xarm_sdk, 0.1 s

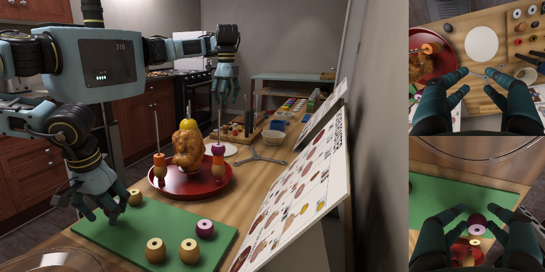R 411 -254 860, -6 19 -98, -94 -34 -1, 36, tips 18 -26 131, 19 26 131, -19 25 132, -19 -25 132. L 398 266 1021, 0 0 -100, 7 100 0, 27, tips 18 21 131, 19 -22 131, -19 -21 131, -19 21 131. Base. Camera 855 -477 1197, -57 75 -34, 80 60 -2
right.set_servo_cartesian([411.3, -254.2, 859.6, -179.7, 11.3, -69.8])
right.set_gripper_position(271)
right.move_thumb(18.5, -25.9, 131.1)
right.move_index(18.6, 25.9, 131.4)
right.move_middle(-18.6, 25.2, 131.9)
right.move_ring(-18.6, -25.4, 131.9)
left.set_servo_cartesian([397.5, 266.2, 1021.1, 179.9, 0.0, 175.7])
left.set_gripper_position(204)
left.move_thumb(18.3, 21.2, 131.1)
left.move_index(18.6, -21.7, 131.5)
left.move_middle(-18.6, -21.0, 131.3)
left.move_ring(-18.6, 21.0, 131.1)
base.move(0.0, 0.0, 0.0)

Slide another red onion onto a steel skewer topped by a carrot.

right.set_servo_cartesian([405.3, -225.4, 920.4, -179.9, 11.5, -69.9])
right.set_gripper_position(268)
right.move_thumb(18.4, -25.7, 131.1)
right.move_index(18.6, 25.0, 131.4)
right.move_middle(-18.6, 20.5, 130.8)
right.move_ring(-18.6, -20.7, 130.8)
left.set_servo_cartesian([397.0, 266.3, 1021.4, 180.0, 0.0, 175.7])
left.set_gripper_position(201)
left.move_thumb(18.3, 20.8, 131.5)
left.move_index(18.6, -21.0, 131.7)
left.move_middle(-18.6, -21.0, 131.5)
left.move_ring(-18.6, 20.8, 131.1)
